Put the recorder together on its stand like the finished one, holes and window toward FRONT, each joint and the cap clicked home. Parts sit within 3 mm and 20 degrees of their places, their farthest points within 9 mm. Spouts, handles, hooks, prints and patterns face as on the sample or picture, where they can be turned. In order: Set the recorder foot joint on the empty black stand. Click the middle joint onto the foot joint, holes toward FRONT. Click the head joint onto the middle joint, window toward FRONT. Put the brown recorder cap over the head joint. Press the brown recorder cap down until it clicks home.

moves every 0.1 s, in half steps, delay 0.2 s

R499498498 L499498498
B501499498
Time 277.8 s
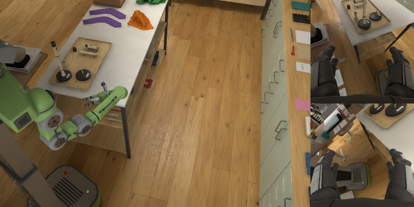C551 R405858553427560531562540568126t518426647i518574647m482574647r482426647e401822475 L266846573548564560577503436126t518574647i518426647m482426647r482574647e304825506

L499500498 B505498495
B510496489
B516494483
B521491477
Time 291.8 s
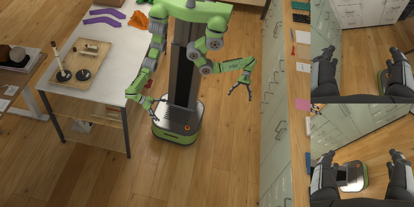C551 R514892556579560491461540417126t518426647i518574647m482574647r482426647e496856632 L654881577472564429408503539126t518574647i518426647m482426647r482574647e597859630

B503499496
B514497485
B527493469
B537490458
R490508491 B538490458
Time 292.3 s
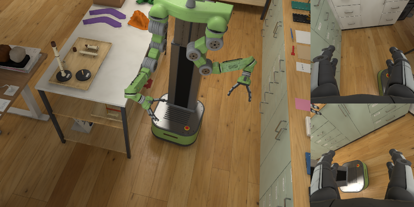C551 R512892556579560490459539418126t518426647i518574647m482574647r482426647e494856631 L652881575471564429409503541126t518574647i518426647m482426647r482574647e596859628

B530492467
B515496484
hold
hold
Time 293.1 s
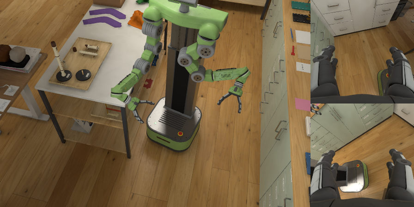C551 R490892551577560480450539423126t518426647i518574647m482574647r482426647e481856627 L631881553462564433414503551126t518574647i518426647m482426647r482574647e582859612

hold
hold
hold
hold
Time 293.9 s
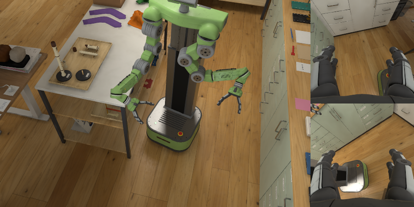C551 R489892550578560481450540423126t518427647i518573647m482573647r482427647e481856627 L630881552463564433414503551126t518574647i518426647m482426647r482574647e582859612

R420476567501520504500t500507500i500489500m500489500r500511500
R417470572502528506500t500506500i500489500m500489500r500511500
R417464572503532508500t500505500i500489500m500489500r500511500
R419458569503532508500t500506500i500489500m500489500r500511500
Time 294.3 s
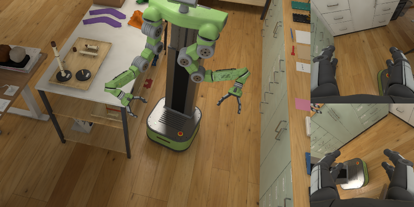C551 R476890559575561475444539427102t518441647i518558647m482558647r482442647e479854633 L630881552463564433414503551126t518574647i518426647m482426647r482574647e582859612

R420452567503532508500t500507500i500489500m500489500r500511500
R422450566503534508500t500508500i500489500m500489500r500511500
R422446566503536508500t500509500i500489500m500489500r500511500e503478531
R424444566503536508500t500509500i500488500m500488500r500512500e501484527
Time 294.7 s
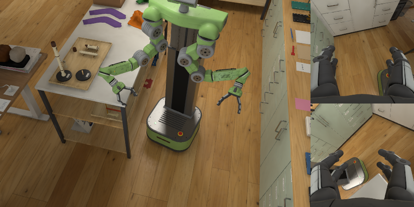C551 R458881573564565459426537443081t518448647i518545647m482545647r482455647e480849643 L630881552463564433414503551126t518574647i518426647m482426647r482574647e582859612

R424444566503536508500t500509500i500495500m500495500r500505500e495486523
R424446566503536508500t500509500i500495500m500495500r500505500e492488520
R425446565503538508500t500511500e490488519
R425446563503538508500t500512498i500480495m500480495r500521495
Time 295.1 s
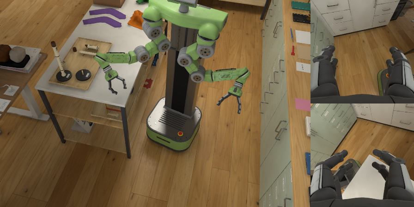C551 R441870586547569445412533465058t518459647i518533647m482533647r482467647e480845649 L630881552463564433414503551126t518574647i518426647m482426647r482574647e582859612

R425448563503538508500t500502499i500498499m500498499r500502499
R425452563503540509500t500506499i500494499m500494499r500506499e478496516 Le500498500
R424454566503540509500t500499501i500508502m500508502r500491502e474506516 Le500496500
R424458566503540509500
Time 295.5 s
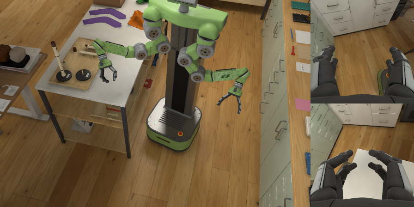C551 R424859599527572436405528491034t518471646i518522645m482522645r482479645e478842653 L630881552463564433414503551126t518574647i518426647m482426647r482574647e582859612

R423460564501542510500
R425464563501542510500i500503500m500503500
R423468564503542509500
R423474564503542509500
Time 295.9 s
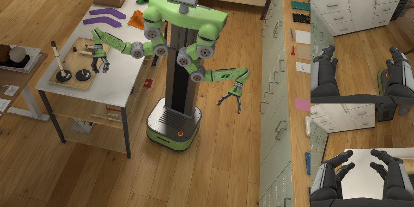C551 R407851613503574433405522520042t518471647i518529647m482529647r482471647e472843657 L630881552463564433414503551126t518574647i518426647m482426647r482574647e581859612

R421480564501544510500
R421484564501546510500
R421490564504546511500
R422496562504548511500
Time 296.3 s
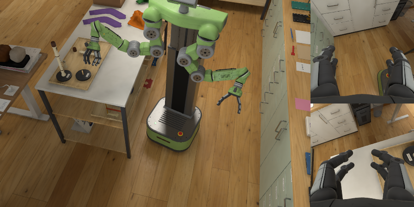C551 R390845626478574437414516549044t518470647i518530646m482530646r482470647e466843660 L630881552463564433414503551126t518574647i518426647m482426647r482574647e581859612

R423504559502548512500
R424512561502548512500
R425520559504548511500
R427524556504548511500
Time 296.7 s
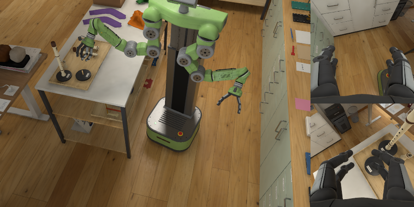C551 R373844640454573449434510575044t518470647i518530646m482530646r482470647e461846663 L630881552463564433414503551126t518574647i518426647m482426647r482574647e581859612

R428530553505550513500
R429538551505550513500
R433546550504550511500
R436550546502552512500
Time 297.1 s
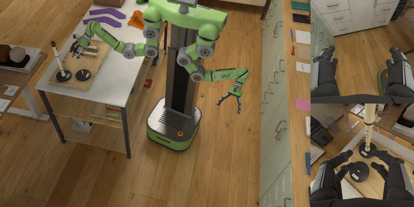C551 R356849653435570470463505593044t518470647i518530646m482530646r482470647e458851663 L630881552463564433414503551126t518574647i518426647m482426647r482574647e581859612

R440556540503552514500
R445560537505552513500
R452562532504554511500
R458558526504552511500
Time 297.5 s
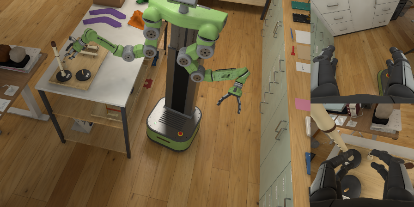C551 R341859664424565498498502600044t518470647i518530646m482530646r482470647e457855660 L630881552463564433414503551126t518574647i518426647m482426647r482574647e581859612

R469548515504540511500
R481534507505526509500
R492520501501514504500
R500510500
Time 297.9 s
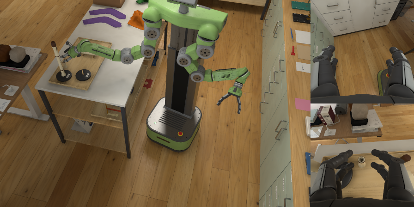C551 R332871671424559526533501595044t518470647i518530646m482530646r482470647e453857656 L630881552463564433414503551126t518574647i518426647m482426647r482574647e581859612

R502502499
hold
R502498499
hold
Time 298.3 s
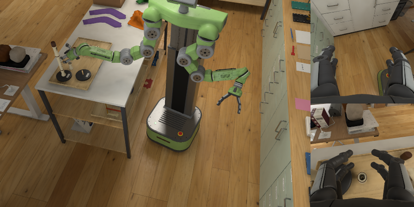C551 R331874672424558531538501592044t518470647i518530646m482530646r482470647e452858655 L630881552463564433414503551126t518574647i518426647m482426647r482574647e581859612

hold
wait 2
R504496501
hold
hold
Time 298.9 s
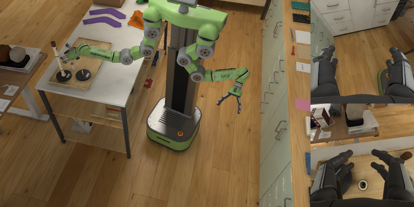C551 R331874671424558531538501592044t518470647i518530646m482530646r482470647e452858655 L630881552463564433414503551126t518574647i518426647m482426647r482574647e581859612

hold
R514496497
R528494490
R556486478503500501500
R582480467
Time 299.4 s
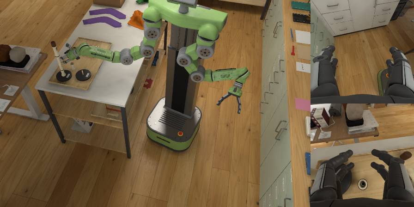C551 R332873671424558531538501592044t518470647i518530646m482530646r482470647e453858655 L630881552463564433414503551126t518574647i518426647m482426647r482574647e581859612

R589480464
R578486470500502500500
R547502483
R515516495
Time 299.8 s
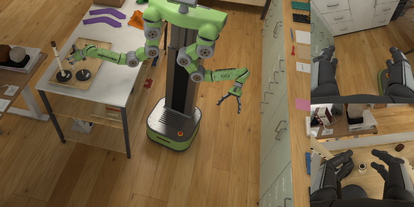C551 R346870665424557531538500592044t518470647i518530646m482530646r482470647e465863653 L630881552463564433414503551126t518574647i518426647m482426647r482574647e581859612

R498518501
R496512501
R499504503
hold
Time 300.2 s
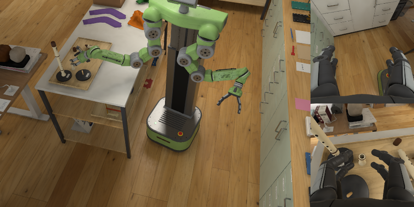C551 R352872663424557532539500592044t518470647i518530646m482530646r482470647e470865653 L630881552463564433414503551126t518574647i518426647m482426647r482574647e581859612

R503498501
hold
hold
hold
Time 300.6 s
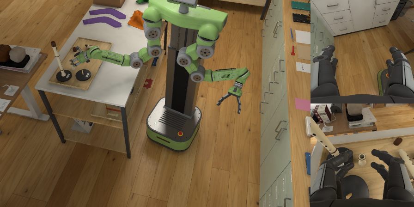C551 R351873663424557532539500592044t518470647i518530646m482530646r482470647e470865653 L630881552463564433414503551126t518574647i518426647m482426647r482574647e581859612

hold
R499498504500494500500
R499498509500486500500
R498498518500470500500
R498496524500454500500
R497492529500444500500
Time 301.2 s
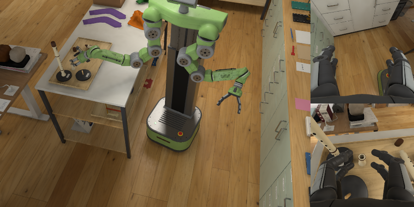C551 R351873664423557529535500594044t518470647i518530646m482530646r482470647e470865654 L630881552463564433414503551126t518574647i518426647m482426647r482574647e581859612

R496490529500438500500
R495490527500436500500
R495488527498436501500
R494490525498436501500
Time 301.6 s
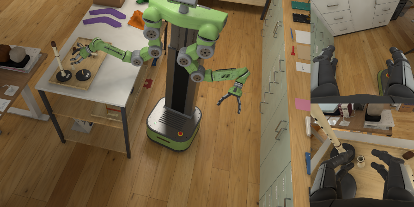C551 R350872668418558498498499600044t518470647i518530646m482530646r482470647e472865661 L630881552463564433414503551126t518574647i518426647m482426647r482574647e581859612

R494490525500436500500
R493492522500434500500
R494494519500434500500
R493500515500436500500
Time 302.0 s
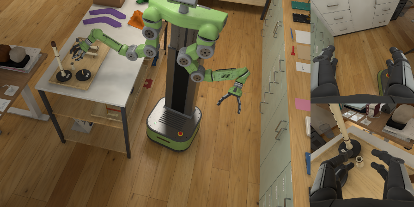C551 R348871673427557462453499588044t518470647i518530646m482530646r482470647e462860671 L630881552463564433414503551126t518574647i518426647m482426647r482574647e581859612

R493504509500440500500
R492510503499452498500
R495512498499464498500
R498510494500480500500
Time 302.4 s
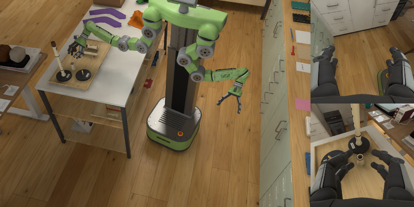C551 R347871675452557434419499558044t518470647i518530646m482530646r482470647e446846683 L630881552463564433414503551126t518574647i518426647m482426647r482574647e581859612

R500506494
hold
hold
hold
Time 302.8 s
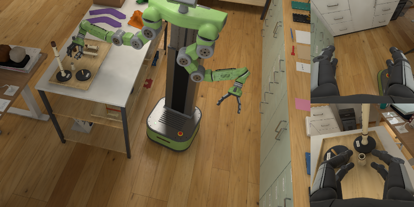C551 R346874674464557426410500543044t518470647i518530646m482530646r482470647e438839687 L630881552463564433414503551126t518574647i518426647m482426647r482574647e582859612

hold
hold
hold
R501496496502502499500
R502496493503508497500
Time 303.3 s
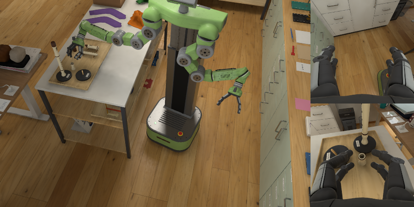C551 R346874674464557426410500544044t518470647i518530646m482530646r482470647e438839687 L630881552463564433414503551126t518574647i518426647m482426647r482574647e581859612

R500492487505524490500
R501488485508540482500
R501484480510550480500
R502480482511554477500
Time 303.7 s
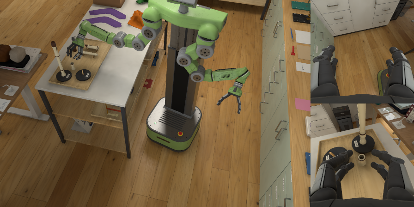C551 R346873673459561433416503554044t518470647i518530646m482530646r482470647e441841684 L630881552463564433414504551126t518574647i518426647m482426647r482574647e581859612

R500480481511556477500
R498480484511556477500
R498484484511554477500
R498484484513554476500
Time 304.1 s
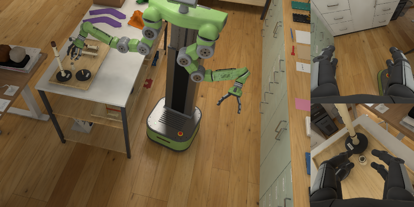C551 R345870670448574457445509583044t518470647i518530646m482530646r482470647e448846675 L630881552463564433414503551126t518574647i518426647m482426647r482574647e581859612

R498486484513556476500
R498490484511556477500
R497496486511554477500
R497500491512550479500
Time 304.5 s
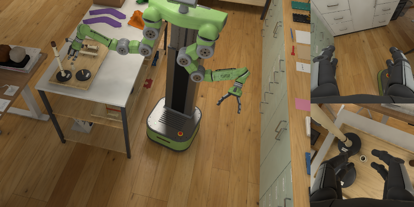C551 R345868667450585484483508598044t518470647i518530646m482530646r482470647e447843667 L630881552463564433414503551126t518574647i518426647m482426647r482574647e581859612

R495510493508542482500
R497516497506530487500
R499514498504516492500
R500506500
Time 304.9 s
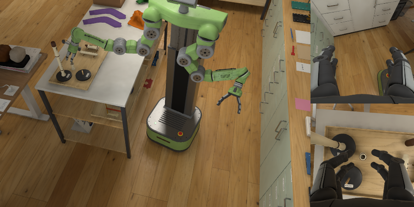C551 R344869666461592505517501599044t518470647i518530646m482530646r482470647e442837660 L630881552463564433414503551126t518574647i518426647m482426647r482574647e581859612

R503502501
hold
hold
hold
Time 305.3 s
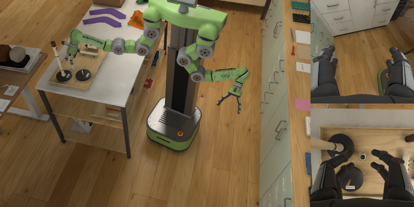C551 R344871666464593508521500598044t518470647i518530646m482530646r482470647e440836659 L630881552463564433414503551126t518574647i518426647m482426647r482574647e581859612

hold
R501504502500492500500
R499514503500482500500
R495526504500470500500
R491538505499466503500
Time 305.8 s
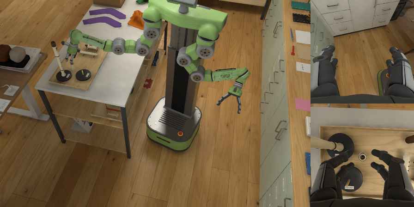C551 R343872666463593507517500599044t518470647i518530646m482530646r482470647e440836659 L630881552463564433414503551126t518574647i518426647m482426647r482574647e581859612

R489546504499476503500
R488548502500490500500
R489536500
R496522499
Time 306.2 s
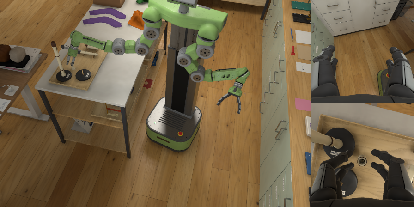C551 R341881667462593499498500600044t518470647i518530646m482530646r482470647e440839661 L630881552463564433414503551126t518574647i518426647m482426647r482574647e581859612

R500508500
hold
hold
hold
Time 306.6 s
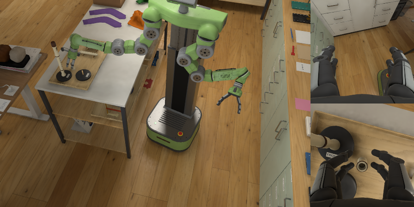C551 R339885666463593499498500600044t518470647i518530646m482530646r482470647e439840661 L630881552463564433414503551126t518574647i518426647m482426647r482574647e581859612

hold
R502498499m500484501r500516500
Rm500482499r500519498
Rm500481498r500519498
Rm500479494r500520495
Rm500477492r500522493
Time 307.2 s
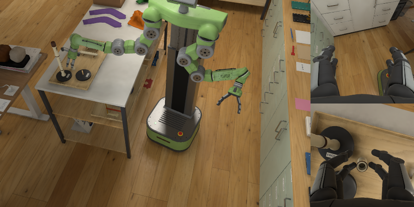C551 R339885666463593499498500600044t518470647i518530646m482521647r482480647e439840661 L630881552463564433414503551126t518574647i518426647m482426647r482574647e581859612

hold
hold
Rm500479492
hold
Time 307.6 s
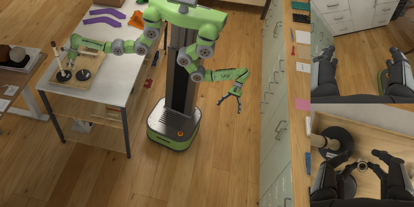C551 R339885666463593499498500600044t518470647i518530646m482519648r482482648e439840661 L630881552463564433414503551126t518574647i518426647m482426647r482574647e581859612

hold
R503490501500498500500
R503478501500492500500
R506464498501476502500
R513456493501458502500
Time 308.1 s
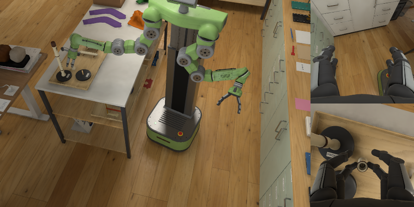C551 R339884667463593499497500600044t518470647i518530646m482519648r482482648e438840662 L630881552463564433414503551126t518574647i518426647m482426647r482574647e581859612

R519456489500446500500
R522458486500442500500
R527464482499440498500
R531468478499440498500
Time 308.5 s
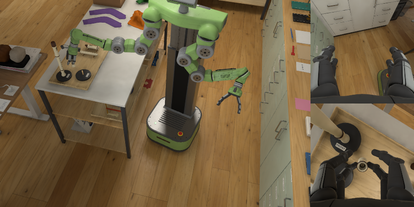C551 R342876664464593488466499594044t518470647i518530646m482519648r482482648e439837664 L630881552463564433414503551126t518574647i518426647m482426647r482574647e581859612

R534470475500438500500
R536474475500440500500
R537474472499440498500e494484502
R537476472499440498500e490484501
